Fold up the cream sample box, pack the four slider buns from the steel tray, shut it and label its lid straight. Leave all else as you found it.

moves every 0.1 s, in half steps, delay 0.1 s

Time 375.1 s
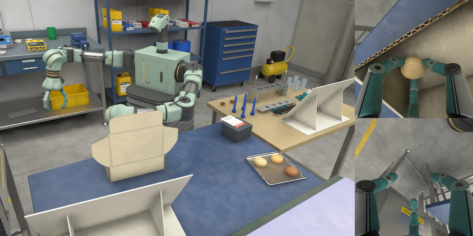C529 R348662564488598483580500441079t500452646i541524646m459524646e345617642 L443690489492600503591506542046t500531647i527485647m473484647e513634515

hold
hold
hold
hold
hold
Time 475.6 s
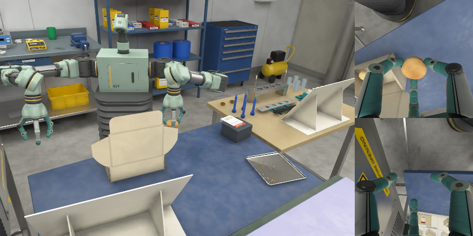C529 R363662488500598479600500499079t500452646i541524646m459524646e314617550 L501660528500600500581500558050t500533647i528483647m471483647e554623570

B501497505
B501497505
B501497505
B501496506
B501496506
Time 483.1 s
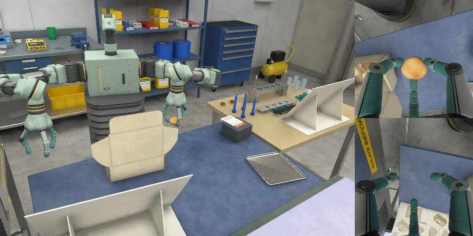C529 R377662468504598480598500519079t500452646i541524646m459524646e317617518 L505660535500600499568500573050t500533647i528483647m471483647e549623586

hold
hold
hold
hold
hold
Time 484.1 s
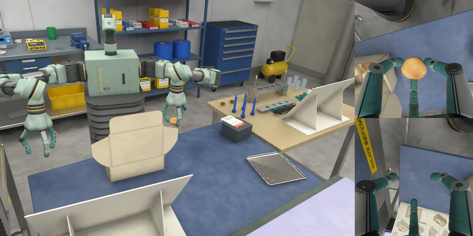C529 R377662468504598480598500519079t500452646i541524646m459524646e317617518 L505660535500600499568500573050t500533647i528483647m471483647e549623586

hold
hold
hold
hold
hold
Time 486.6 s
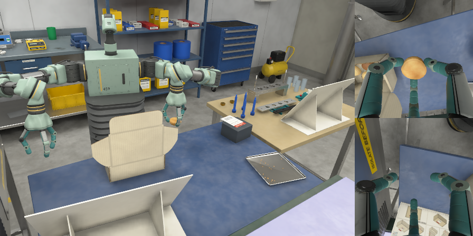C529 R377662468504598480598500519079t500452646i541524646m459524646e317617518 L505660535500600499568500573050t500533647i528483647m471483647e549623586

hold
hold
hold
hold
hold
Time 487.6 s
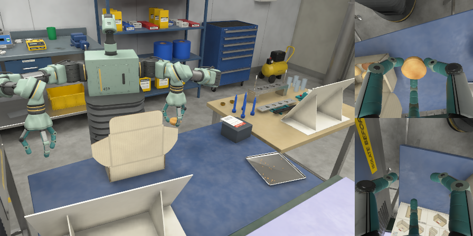C529 R377662468504598480598500519079t500452646i541524646m459524646e317617518 L505660535500600499568500573050t500533647i528483647m471483647e549623586

hold
hold
hold
hold
hold
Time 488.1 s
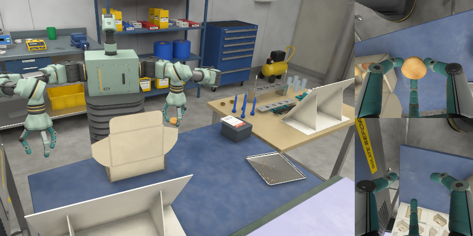C529 R377662468504598480598500519079t500452646i541524646m459524646e317617518 L505660535500600499568500573050t500533647i528483647m471483647e549623586

hold
hold
hold
hold
hold
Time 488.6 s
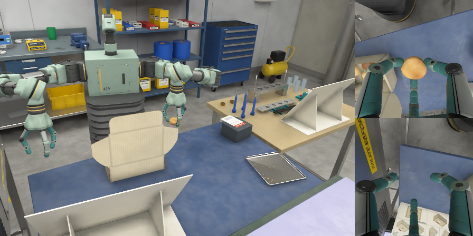C529 R377662468504598480598500519079t500452646i541524646m459524646e317617518 L505660535500600499568500573050t500533647i528483647m471483647e549623586

hold
hold
hold
hold
hold
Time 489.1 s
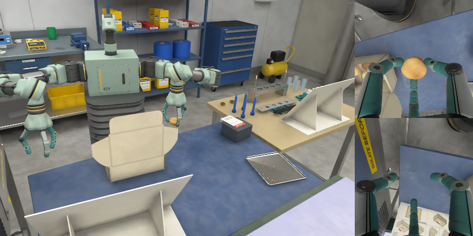C529 R377662468504598480598500519079t500452646i541524646m459524646e317617518 L505660535500600499568500573050t500533647i528483647m471483647e549623586

hold
hold
hold
hold
hold
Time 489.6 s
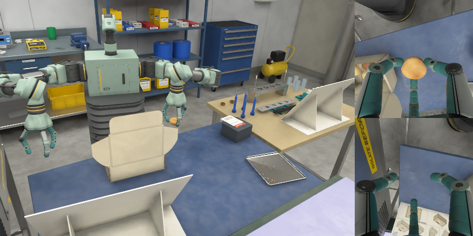C529 R377662468504598480598500519079t500452646i541524646m459524646e317617518 L505660535500600499568500573050t500533647i528483647m471483647e549623586

hold
hold
hold
hold
hold
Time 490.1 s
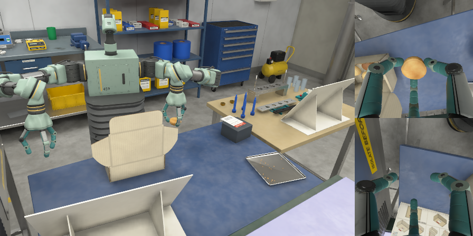C529 R377662468504598480598500519079t500452646i541524646m459524646e317617518 L505660535500600499568500573050t500533647i528483647m471483647e549623586

hold
hold
hold
R543492518502498492500t500501500i498499500m502499500 L492494493498494518500
R585486531506498487500t500504500i495497500m505497500 L483492482496490534500
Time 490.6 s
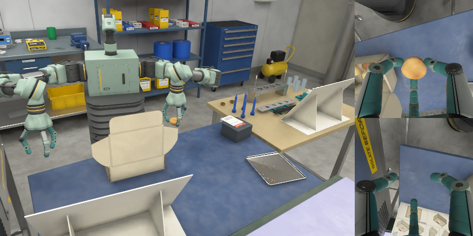C529 R377662468504598480598500519079t500452646i541524646m459524646e317617518 L505660535500600499568501573050t500533647i528483647m471483647e549623586

R621482542508496482500t500502500i499499500m502499500 L479492474493486550500
R634480546510496480500t500504500i496497500m504497500 L477492472493484555500
R638480549510494480500t500501500i500500501m499500500 L475492471493482556500
R638478549511494478500 L473490471492482558500
R633482550513494473500 L470490470492482560500
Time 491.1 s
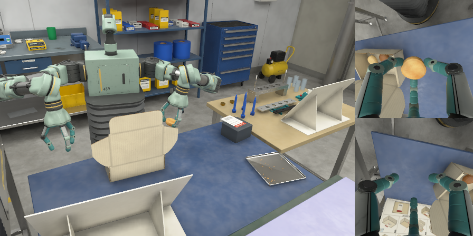C529 R401659476516598486597487522071t500456646i538522647m463521646e331619511 L499659529467594494556524579050t500533647i528483647m471483647e549636588

R629484549515492465500 L468490467493480563500
R627488548521490454500 L465492466492480565500
R624492547526488443500 L461494463492480565500
R614496544527488439500 L459496464493482563500
R601498540528488437500 L457496464492482560500
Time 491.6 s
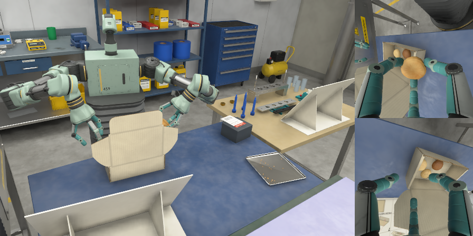C529 R429657486543590500588458524072t500456646i538523647m462522646e342631507 L492657522432571483529547583050t500533647i528483647m471483647e546653590

R582500534528486437500 L455498463493484555500
R566502529531486434500 L452500464493484550500
R552504522533484429500 L447500461493484550500
R541506517535484423500 L442502459493484550500
R528508511535484421500 L437504453494484553500e419600483
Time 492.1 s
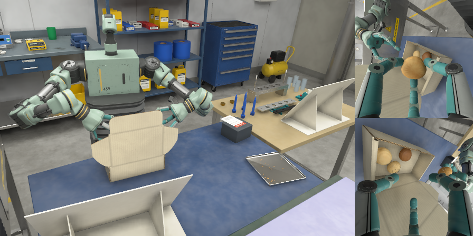C529 R445656493576560522558420518073t500456646i538523647m462522646e345654511 L482656514413541472500557582050t500533647i528484647m471483647e537671589

R521510507535486423500 L431506451493484555500
R517510507534486425500 L428506448493482556500
R515510507532486430500 L431506451493482555500
R511506505522490450500 L450502466496486541500
R505502504
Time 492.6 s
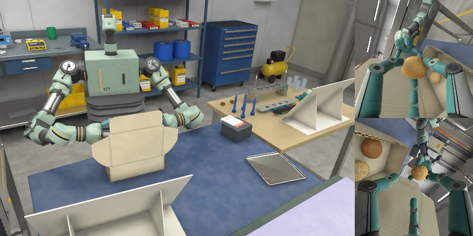C529 R450657494591509540510400500073t500456646i538522647m462522646e352676520 L468657503408506460470554578050t500533647i528484647m471483647e518690587

hold
R499498502498500506500 L502498501500500500500
hold
R499496502 L500496500
hold
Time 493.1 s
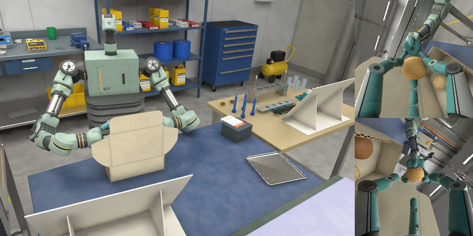C529 R451657494591503541504400498073t500456646i538522647m462522646e352677520 L467657502409503459467554578050t500533647i528484647m471483647e518691587

hold
Le508494500
Le531480508
Le552464516
Le566452518
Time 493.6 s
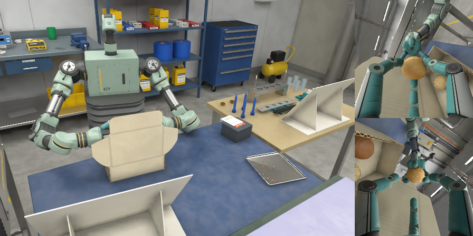C529 R451657494591504541506400498073t500456646i538522647m462522646e352676520 L467657502409503460468554578050t500533647i528484647m471483647e522688588

Le567444519
Le566440516
Le561436513
Le556434509
Le550434507
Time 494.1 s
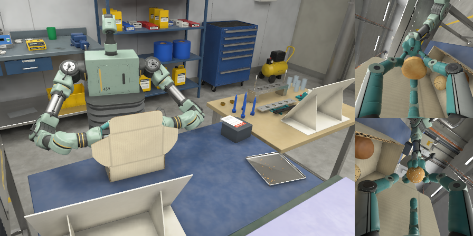C529 R451657494591504541506400498073t500456646i538522647m462522646e352676520 L467657502409503460468554578050t500533647i528484647m471483647e535676592

Le545434504
Le540434500
Le534436498
Le528440496
hold
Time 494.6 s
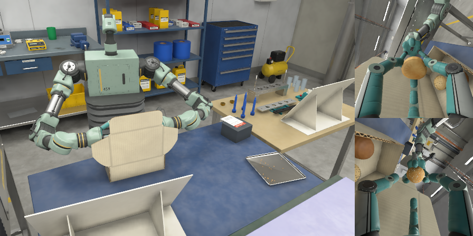C529 R451657494591504541506400498073t500456646i538522647m462522646e352676520 L467657502409503460467554578050t500533647i528484647m471483647e543663593

hold
hold
hold
hold
hold
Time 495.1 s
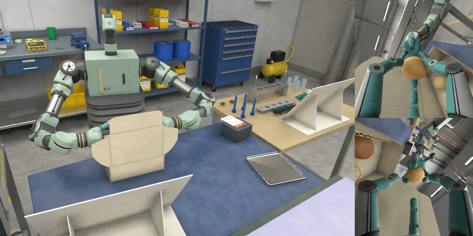C529 R451657494591504541506400498073t500456646i538522647m462522646e352676520 L468657502409503459467554578050t500533647i528484647m471483647e545661593

hold
hold
hold
hold
hold
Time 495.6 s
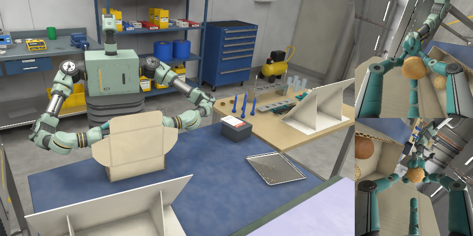C529 R451657494591504541506400498073t500456646i538522647m462522646e352676520 L467657502409503459467554578050t500533647i528484647m471483647e545661593

hold
hold
hold
hold
hold
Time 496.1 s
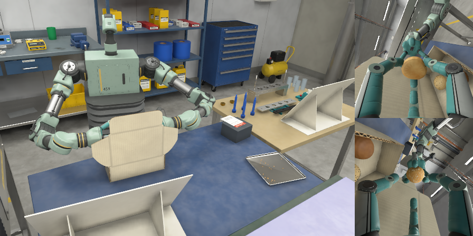C529 R451657494591504541506400498073t500456646i538522647m462522646e352676520 L467657502409503459467554578050t500533647i528484647m471483647e545661593

hold
hold
hold
hold
hold
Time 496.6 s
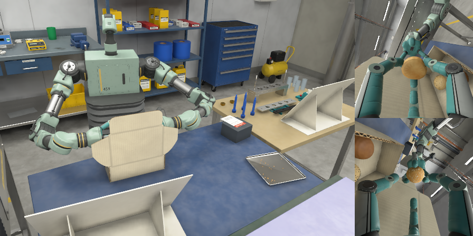C529 R451657494591504541506400498073t500456646i538522647m462522646e352676520 L467657502409503459467554578050t500533647i528484647m471483647e545661593

hold
hold
hold
hold
hold
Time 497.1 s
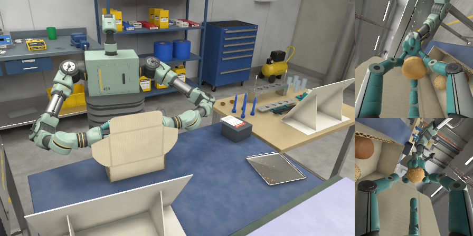C529 R451657494591504541506400498073t500456646i538522647m462522646e352676520 L467657502409503459467554578050t500533647i528484647m471483647e545661593

hold
hold
hold
hold
hold
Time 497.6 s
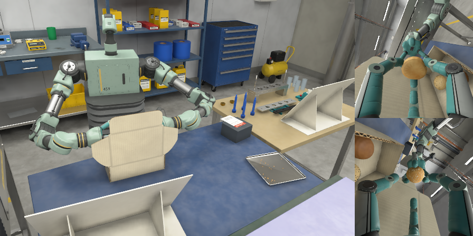C529 R451657494591504541506400498073t500456646i538522647m462522646e352676520 L467657502409503459467554578050t500533647i528484647m471483647e545661593

hold
hold
hold
hold
hold
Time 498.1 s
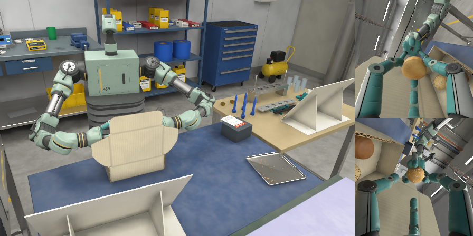C529 R451657494591504541506400498073t500456646i538522647m462522646e352676520 L467657502409503459467554578050t500533647i528484647m471483647e545661593

hold
hold
hold
hold
hold
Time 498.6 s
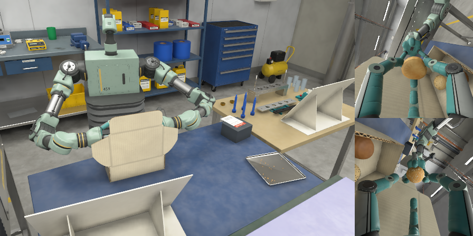C529 R451657494591504541506400498073t500456646i538522647m462522646e352676520 L467657502409503459467554578050t500533647i528484647m471483647e545661593

hold
hold
hold
hold
R519496512499500496500
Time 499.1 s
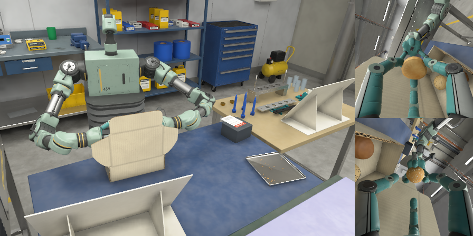C529 R451657494591504541506400498073t500456646i538522647m462522646e352676520 L467657502409503459467554578050t500533647i528484647m471483647e545661593

R537494522497500491500
R550494528497500491500
R548494528496500492500
R543496524
R536498520
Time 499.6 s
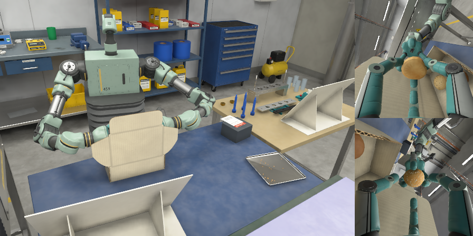C529 R458657498591501541501400500073t500456646i538522647m462522646e358679521 L468657502409503459467554578050t500533647i528484647m471483647e545661593

R532498518
R531496516
R521496513
hold
hold
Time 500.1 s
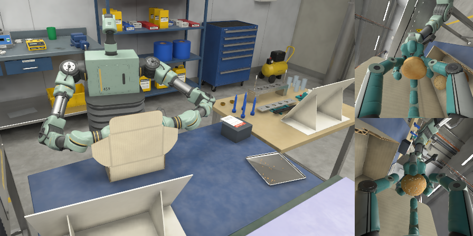C529 R464657501591501541501400500073t500456646i538522647m462522646e361679521 L468657502409503459467554578050t500533647i528484647m471483647e545661593

hold
hold
hold
hold
R496498501
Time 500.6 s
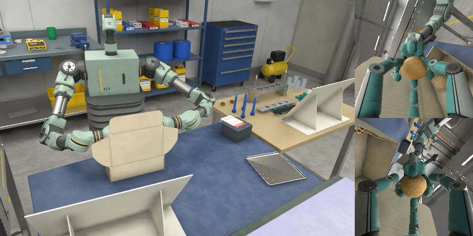C529 R465657501591501541501400500073t500456646i538522647m462522646e362680521 L468657502409503459467554578050t500533647i528484647m471483647e545661593

hold
hold
R496498501
hold
hold
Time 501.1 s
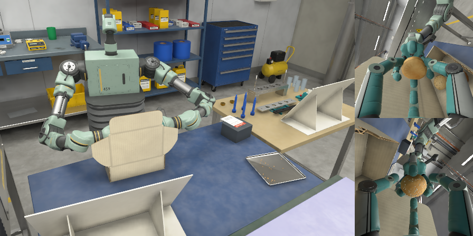C529 R465657501591501541501400500073t500456646i538522647m462522646e361679521 L468657502409503459467554578050t500533647i528484647m471483647e545661593

hold
Rt500503500i497498499m502499500
hold
Rt500503500
Rt500503500i498499500m502499500
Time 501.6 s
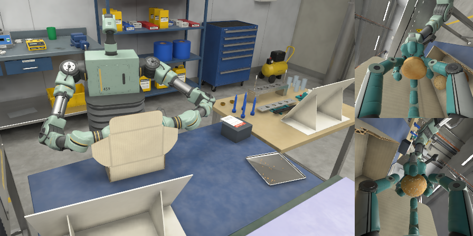C529 R465657501591501541501400500068t500458646i536521646m463521646e361680521 L468657502409503459467554578050t500533647i528484647m471483647e545661593

Rt500503500
Rt500503500i499499500
Rt500503500i499499500m502499500
Rt500503500i498499500
hold
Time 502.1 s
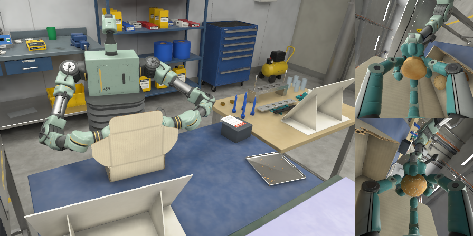C529 R465657501591501541501400500063t500462647i534520646m465520646e361679521 L468657502409503459467554578050t500533647i528484647m471483647e545661593

Rm502499500
Ri498499500
hold
Rm502499500
Ri499499500
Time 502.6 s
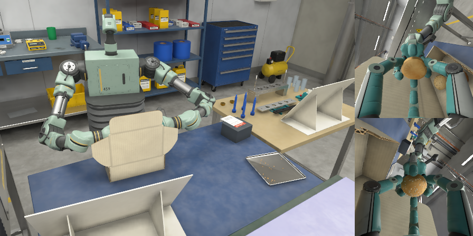C529 R465657501591501541501400500058t500464647i532519646m467519646e361679521 L468657502409503459467554578050t500533647i528484647m471483647e545661593

Rt500502500
Ri499499500
Rt500502500m501500500
Rt500502500i499499500
Rt500502500i499499500
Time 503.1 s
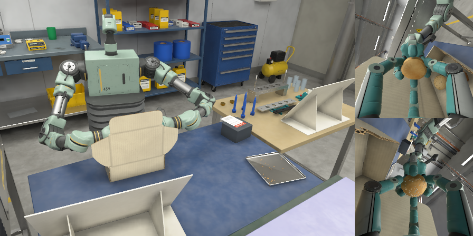C529 R465657501591501541501400500055t500466647i531518646m468518646e361679521 L468657502409503459467554578050t500533647i528484647m471483647e545661593

Rt500502500m501499500
Ri499499500
Ri499499500
Rm501499500
Ri498499500
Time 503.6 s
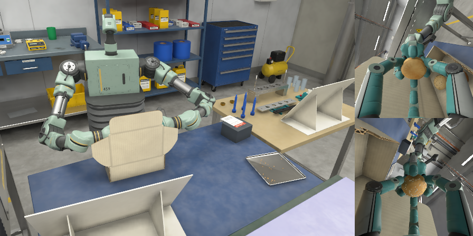C529 R465657501591501541501400500053t500468647i530517646m469518646e361679521 L468657502409503459467554578050t500533647i528484647m471483647e545661593

Rm501500500
Rm501500500
hold
hold
Rm501499500
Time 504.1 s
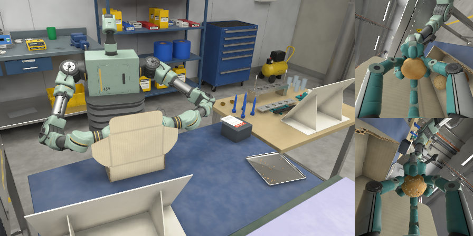C529 R465657501591501541501400500051t500468647i529517646m470517646e361679521 L468657502409503459467554578050t500533647i528484647m471483647e545661593

hold
Lt500507500i506497500m495497500
Rm501499500 Lt500512500i511494500m490494500
Lt500511500
hold
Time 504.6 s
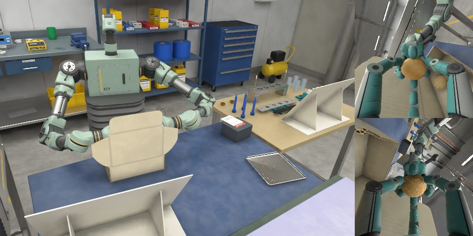C529 R465657501591501541501400500050t500468647i529516646m471516646e361679521 L468657502409503459467554578065t500541647i535480647m466480647e545661593

hold
hold
hold
hold
hold
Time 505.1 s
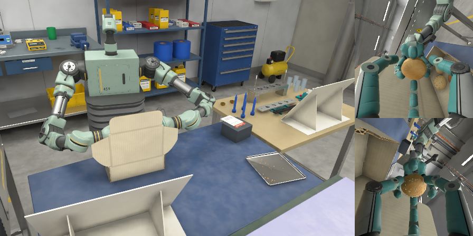C529 R465657501591501541501400500050t500468647i529516646m471516646e361679521 L468657502409503459467554578073t500545647i539478647m462478646e545661593

hold
L505498506
L519496512
L536496518
L545496523
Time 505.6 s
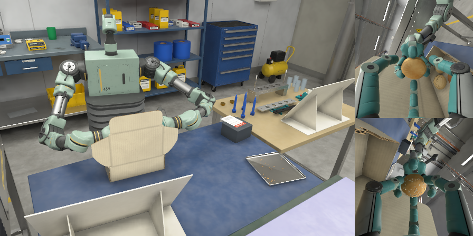C529 R465657501591501541501400500050t500468647i529516646m471516646e361679521 L468657503409503459467554578073t500545647i539478647m462478646e545660593

L547496523496502499500
L541494523487512494500
L538494520474522488500
L532492518460536481500
L528492517449546476500
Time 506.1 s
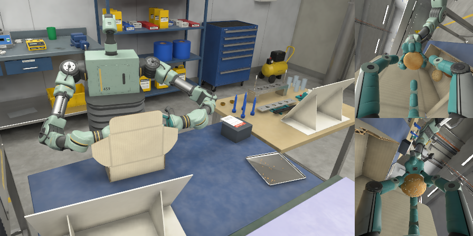C529 R465657501591501541501400501050t500468647i529516646m471516646e361679521 L478656507407504464473559576073t500545647i539478647m462478646e547659597

L524492516445550475500
L522492515443552474500
L522490517443552474500
L522490517441552473500
L521488519441552473500
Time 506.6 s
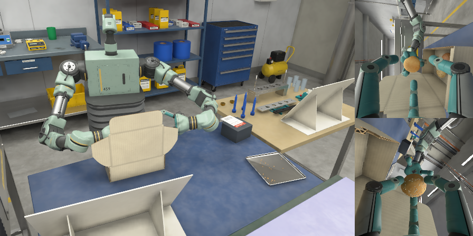C529 R465657501591501541501400500050t500468647i529516646m471516646e361679521 L484656511401514496510587549073t500545647i539478647m462478646e543652583

L521488519440554471500
L523488520436558470500
L525488520434560469500
L525490520434560469500
L526492523438558470500
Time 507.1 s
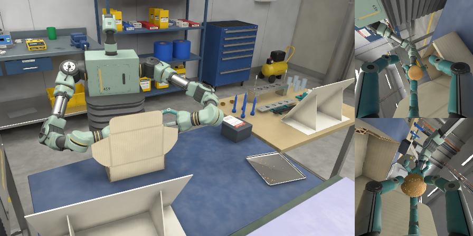C529 R465657501591501541501400500050t500468647i529516646m471516646e361680521 L489655515410537522538593499073t500545647i539478647m462478646e539637572

L526494523440554471500
L527496521443552474500
L529498522447548475500
L529500520449546476500
L531504520451544476500
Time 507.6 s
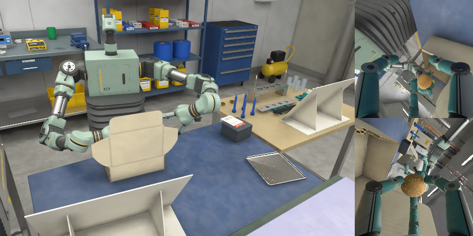C529 R465657501591501541501400500050t500468647i529516646m471516646e361680521 L496656519429564531544574449073t500545647i539478647m462478646e539625572

L535506521449546476500
L539508523447548475500
L541510523445550475500
L543510524443550474500
L545510524443550474500
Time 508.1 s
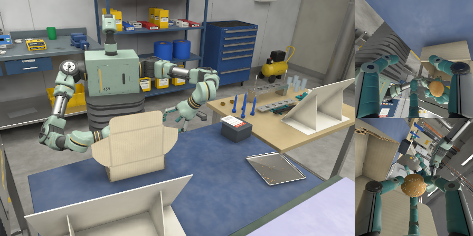C529 R465657501591501541501400500050t500468647i529516646m471516646e361680521 L503658523449582525534546418073t500545647i539478647m462478646e543620577

L545510524443550474500
L544510526444550472500
L544510526444550472500
L539508523449546476500
L524504516466530483500
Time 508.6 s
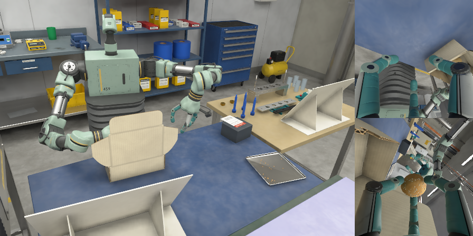C529 R465657501591501541501400500050t500468647i529516646m471516646e361680521 L514662527472596500502501400073t500545647i539478647m462478646e552619594

L510502509482516492500
R497498501
hold
hold
hold
